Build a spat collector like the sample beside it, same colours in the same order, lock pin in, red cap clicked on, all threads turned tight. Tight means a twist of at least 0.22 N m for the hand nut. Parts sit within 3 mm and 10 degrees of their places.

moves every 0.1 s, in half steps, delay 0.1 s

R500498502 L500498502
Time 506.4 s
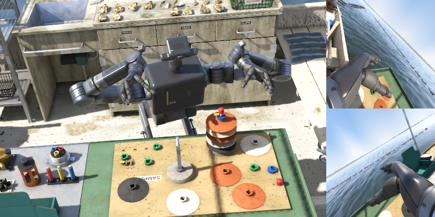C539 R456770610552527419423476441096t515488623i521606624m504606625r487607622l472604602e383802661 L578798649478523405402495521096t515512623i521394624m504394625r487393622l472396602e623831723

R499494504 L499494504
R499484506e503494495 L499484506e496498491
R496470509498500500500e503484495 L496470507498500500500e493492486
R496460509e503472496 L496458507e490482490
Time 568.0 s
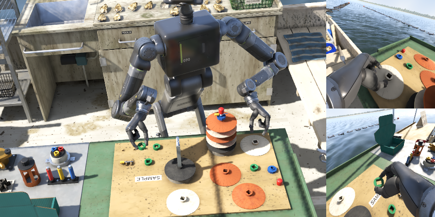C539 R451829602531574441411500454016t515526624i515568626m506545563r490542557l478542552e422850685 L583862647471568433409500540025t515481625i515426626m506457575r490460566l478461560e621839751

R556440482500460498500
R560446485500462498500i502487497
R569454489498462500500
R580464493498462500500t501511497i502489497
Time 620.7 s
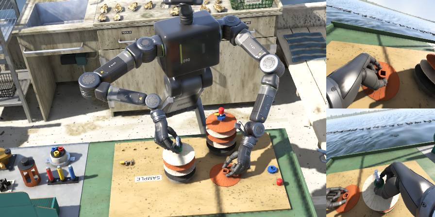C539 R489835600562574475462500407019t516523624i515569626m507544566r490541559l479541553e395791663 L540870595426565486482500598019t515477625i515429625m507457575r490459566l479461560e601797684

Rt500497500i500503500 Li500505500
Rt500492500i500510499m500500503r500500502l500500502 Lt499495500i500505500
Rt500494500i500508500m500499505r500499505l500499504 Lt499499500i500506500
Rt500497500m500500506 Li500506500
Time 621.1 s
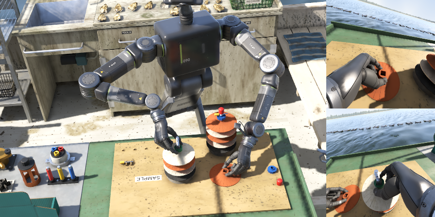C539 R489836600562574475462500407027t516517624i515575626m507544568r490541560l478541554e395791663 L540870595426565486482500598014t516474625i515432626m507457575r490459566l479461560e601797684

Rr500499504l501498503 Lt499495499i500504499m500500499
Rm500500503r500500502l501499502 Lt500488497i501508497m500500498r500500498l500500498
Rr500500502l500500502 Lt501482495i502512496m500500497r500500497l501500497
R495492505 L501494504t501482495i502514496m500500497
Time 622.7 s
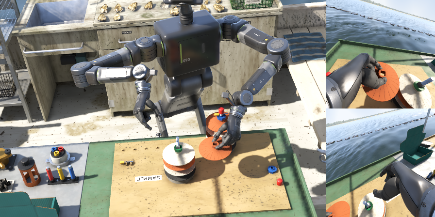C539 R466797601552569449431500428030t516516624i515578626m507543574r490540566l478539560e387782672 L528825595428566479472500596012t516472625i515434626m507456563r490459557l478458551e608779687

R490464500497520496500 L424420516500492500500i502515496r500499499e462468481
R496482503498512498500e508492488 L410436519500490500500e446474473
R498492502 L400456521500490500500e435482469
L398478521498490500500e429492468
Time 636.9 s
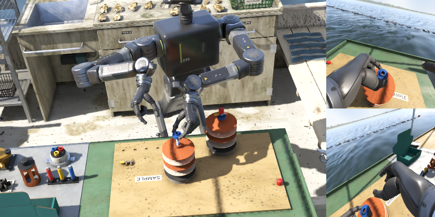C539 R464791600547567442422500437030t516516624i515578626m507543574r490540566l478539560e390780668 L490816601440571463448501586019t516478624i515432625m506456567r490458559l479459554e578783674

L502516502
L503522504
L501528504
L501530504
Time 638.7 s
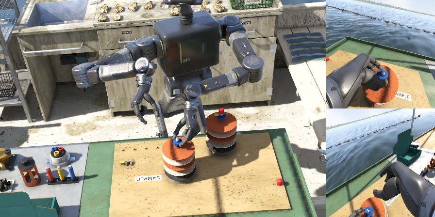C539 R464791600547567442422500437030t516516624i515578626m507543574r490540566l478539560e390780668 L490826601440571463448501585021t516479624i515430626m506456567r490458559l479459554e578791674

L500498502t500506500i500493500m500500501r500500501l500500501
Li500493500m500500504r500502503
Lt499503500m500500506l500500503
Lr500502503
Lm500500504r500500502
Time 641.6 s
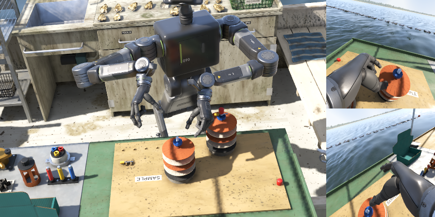C539 R464791600547567442422500437096t515488623i524605624m506605625r490540566l478539560e390780668 L505821610440571463448501585030t515485624i515422626m506457574r490460566l478461559e594789679

R504500501497482507500t500516501i500485501m500488500 L497502515486502488500t500488500i500513500
R507502503496474511500t500513500i500488500m500489500 L493506520477502484500t500489500i500507500
R507502503494470513500t500512500i500487500m500488500 L490508524472502481500t500497500i500505500
R511504502493466516500t500512500i500489500m500488500 L491512526470504479500t500497500e485506495
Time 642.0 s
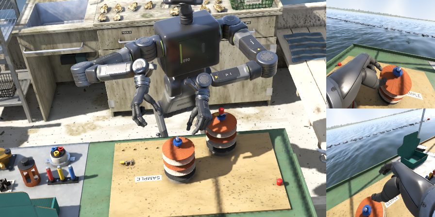C539 R465792600550569447431494428069t515504624i523587625m506590625r490540566l478539560e388780671 L504822612446571455450515585011t515472624i515434626m506457574r490460566l478461559e593789679

R512504500493464516500t500507500i500495500m500495500 L491514528467504478500t500498499i501507498e482504493
R512504500495464515500t500505500i500498500m500495500 L491516528467504478500t500499500i500501500e476508492
R513504502495466515500t500499500m500499500 L491518526467502478500t500499500e474516493
R513504502495466515500t500503500i500497500m500497500l500500499 L490518524470502479500e474514493
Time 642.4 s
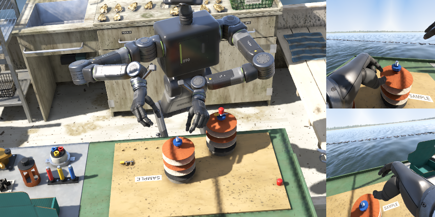C539 R467793600554572457452485414052t515513624i524579625m506580625r490540566l478539560e385781676 L503825616455568441457541580008t515470624i516438625m506457574r490460566l478461559e591791678

R514506501495464515500t500501500i500499500l501500500 L490520524470504479500e472514493
R514504499495466515500t500504500i500498500m500498500 L492520522468504480500e470514493
R516504499493466516500t500501500i500501500 L490520522467504478500e473520495
R516506499493464516500 L490522520467504478500e478538500
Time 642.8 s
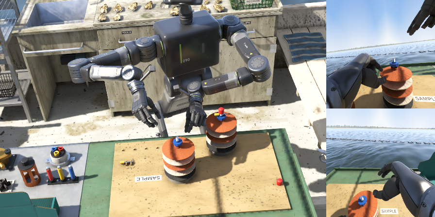C539 R470795600555577467476477406048t515515624i523577625m506578625r490540566l479539560e383781679 L501829620464559428466563570008t515470624i515437626m506457574r490460566l478461559e586794677

R516506499495464515500 L491520518469502477500e483550505
R518504501495466515500 L493520516467502478500e483552507
R518504501495466515500 L490518514468504480500e485550509
R518506501493464516500 L490518514468504480500e488548510
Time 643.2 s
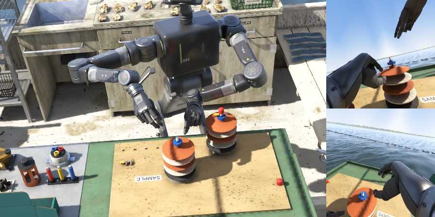C539 R473796600554581478502472404048t515515624i524578625m506578625r490540566l479539560e383781679 L499833623471548417479581554008t515470624i515437626m506457574r490460566l478461559e582802677

R518506501493464516500 L490516512469504477500e488544512
R518506501495464515500 L492516510469504477500e488540512
R518506501495464515500 L491514506468504480500e490538512
R520508500495464515500 L492512501468504480500e490538512
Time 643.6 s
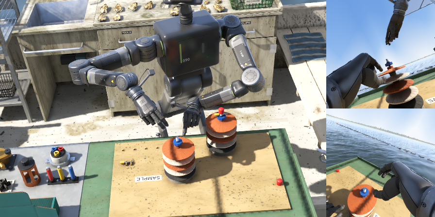C539 R476798600549586487528470409048t515515624i524578625m506578625r490540566l479539560e385781677 L497836624475533409494593536008t515470624i515437626m506457574r490460566l478461559e580811679

R520508500493466516500 L493508493475502484500e492534514
R520508500493466516500 L492506481484502489500e494530513
R518510501495464515500 L491500473493500493500e492524510
R519510503495464515500 L493496473e493516505
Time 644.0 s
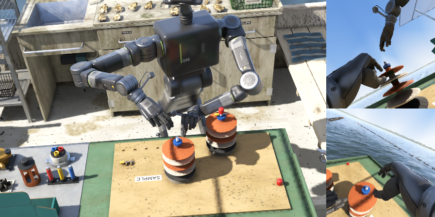C539 R479801600542590494552471420048t515515624i524578625m506578625r490540566l479539560e387781672 L495837622476522405505598521008t515470624i515437626m506457574r490460566l478461559e579818682

R519508503493464516500 L494494477e493512505
R519508503493466516500 L496494478e495510505
R519510503495466515500 L499494484e494508503
R519512503495464515500
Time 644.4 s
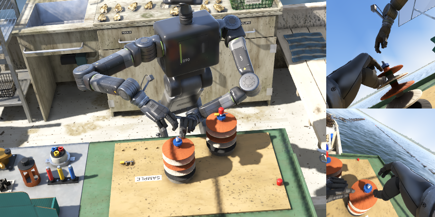C539 R482803600533594500573474436048t515515624i524578625m506578625r490540566l479539560e392782666 L493836616477522405506598521008t515470624i515437626m506457574r490460566l478461559e578820683

R519512503493464516500
R518512501493464516500
R517512503495466517500
R517512503495466517500
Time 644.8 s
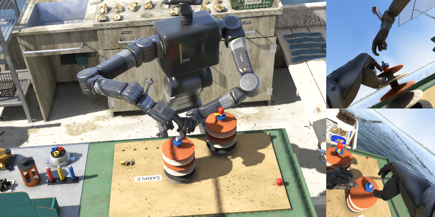C539 R485806600523597503588480458048t515515624i524578625m506578625r490540566l479539560e397782660 L493836616477522405505598521008t515470624i515437626m506457574r490460566l478461559e578821683

R517512503493466516500e531494470
R515514503493464516500e531494472
R513514504495466515500e533496471
R515516503495464515500e535498471
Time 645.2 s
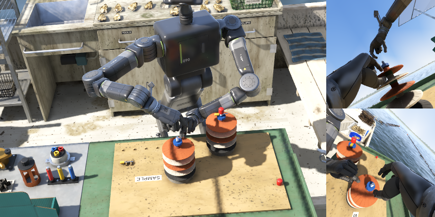C539 R488809600511599503598490481048t515515624i524578625m506578625r490540566l479539560e404782653 L493836616477522405505598521008t515470624i515437626m506457574r490460566l478461559e578821683

R513518504495468515500
R511522504494470513500
R507528505496480509500 L500496502
R505538503
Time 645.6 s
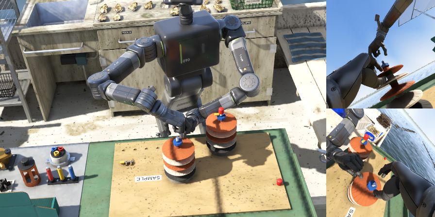C539 R489814600501600501600499503048t515515624i524578625m506578625r490540566l479539560e410781648 L493836616477522405505598521008t515470624i515437626m506457574r490460566l478461559e578821683

R503542504
R502542502500500500500
R500536502
R503528504
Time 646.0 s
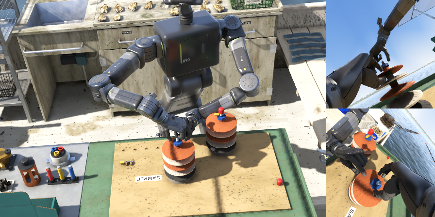C539 R490822600500600500600500505048t515515624i524578625m506578625r490540566l479539560e411785648 L493836616477522405505598521008t515470624i515437626m506457574r490460566l478461559e577821683

R503516504
hold
hold
hold
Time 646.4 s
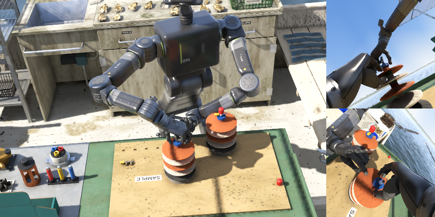C539 R490826600500600500600500505048t515515624i524578625m506578625r490540566l479539560e411786648 L493836616477522405505598521008t515470624i515437626m506457574r490460566l478461559e577821683

Rt500505500i500495500m500495500 Lt500496500i501507499
hold
Ri500495500m500495500 Lt500496500
Rt500504500i500495500m500495500 Lt499496500i500504500
Rt500504500i500495500m500495500 Lt499496500i500504500
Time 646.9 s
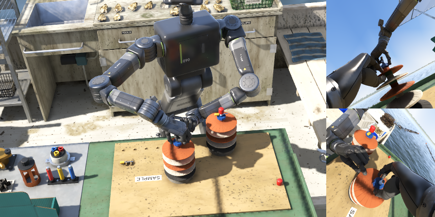C539 R490826600500600500600500505039t515519624i523573625m506573625r490540566l479539560e410786648 L493836616477522405505598521001t516466624i516443625m506457574r490460566l478461559e577821683

Rt500499500i500495500m500495500 Lt499496500i500504500
Ri500495500m500495500 Lt500495500
Ri500495500m500495500 Lt501493498i501507498
Ri500495500m500499500 Lt503481492i504520491m500500497r500500498l501500498
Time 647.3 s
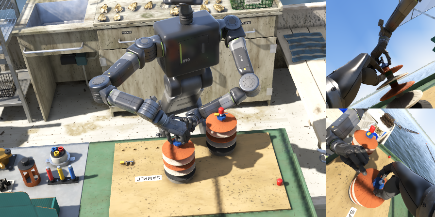C539 R490826600500600500600500505033t515519624i524567625m506567626r490540566l479539560e410786648 L493836616477522405505598521000t515462625i516444626m506457574r490460566l478461559e577821683

Rt500502500i500499500m500499500 Lt504470484i507532482r500500497
Rt501515497i499494498m500493497r500500499l500500499 Lt504468483i507534479m500500497l501500497
Rt502528493i498488496m500487495r500500497l500500497 Lt504468483i507534480m500500497r500500497
Ri498487496 Lm500500497r500500497l501500498
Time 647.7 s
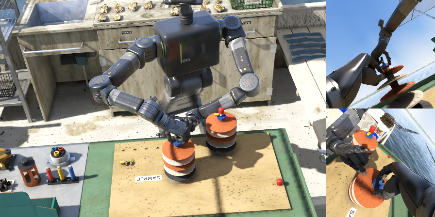C539 R490826600500600500600500505030t515521624i524565625m506566625r490540565l479539559e411786648 L493836616477521405505598520000t515460624i517447625m506456571r491460563l479461557e577821683

R500498502t502526493i498486496m499486495r500500497 Li507533480m500500497l500500498
R500498502500508500500r500500497l501501497 Lm500500497r499500497l500500498
R500498502500522500500
R500498502500546500500t502528492i498486495m500485494r500500497 Lm500500497r500499497l500499498
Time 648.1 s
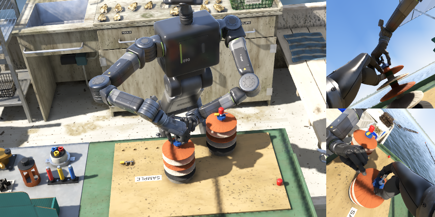C539 R490826601500600500600500502028t516522624i523564625m506565626r490540561l479539555e410786648 L493836616477521405505598520000t515460624i516447625m506456567r490460560l479461554e577821683

R500498502500572502500t502531490i498484495m500484493r500501497l500500498
R500498502500590502500t503536487i498482493m500482491l500500498e466482527 Lm500500497r500499498l500499498
R498498502498596500500m499481491r500501497l500500498
R498498502498596500500l500501498
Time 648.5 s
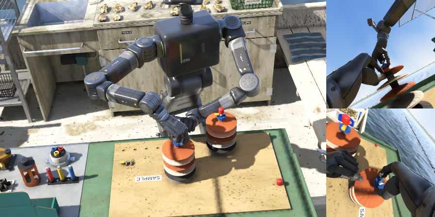C539 R490826600500600501589501454028t514522624i524564625m507566626r490541558l479540553e405784652 L493836616477521405505598520000t515460624i516447625m507456564r490459557l479460552e577821683

R499498504500600500500r500501498 Lm500499499r500499499l500499499
R501498504500604500500e527506479
R501498504500608500500
R501498504500608502500t505535487r499502499l500501500 Lr499499499
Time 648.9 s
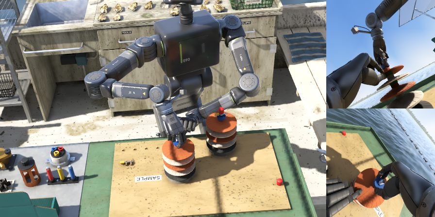C539 R490826600500600500539500408027t514523624i525564625m506566626r490542556l478541551e405783652 L493836616477521405505598520000t515460624i516447625m507455563r490458556l478459551e577821683

R501498504500610502500e576492449
R501498506500612502500e584486450
R501498508500610502500e589482455
R501498508500610502500e592462461 Le500498500
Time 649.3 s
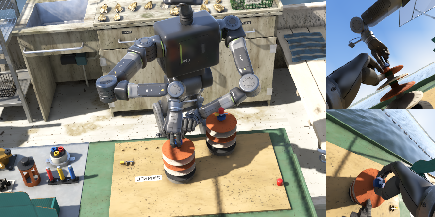C539 R489826600501600500466500406027t514523624i525564625m506566626r490543556l478542551e419783643 L493836616477521405505598520000t515460624i516447625m507455563r490457556l478458551e577821683

R503500508500612502500e594440468
R501498508503612504500e592426479
R503498508502612502500e591424487
R503498506502608502500e582438495
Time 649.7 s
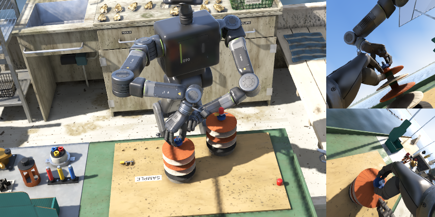C539 R489826600500600500410500456027t515523624i525564625m506566625r490543556l478542551e437772637 L493836616477521405505598520000t515460624i516447625m507455563r490457556l478458551e577821683

R503496506500592502500e571448499
R505498505500570500500e551462503
R505496505500540500500
hold
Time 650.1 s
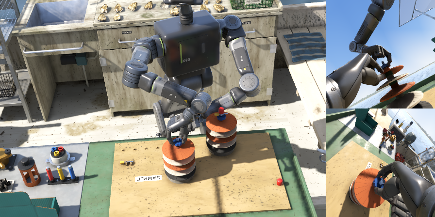C539 R489826600500600499401500512027t515523624i525564625m506566625r490543556l478542551e450762637 L493836616477521405505598520000t515460624i516447625m507455563r490457556l478458551e577821683

R505496505502504500500
hold
Rt506535487i496482493
R505496505500498500500t503522494i497489496m500488495
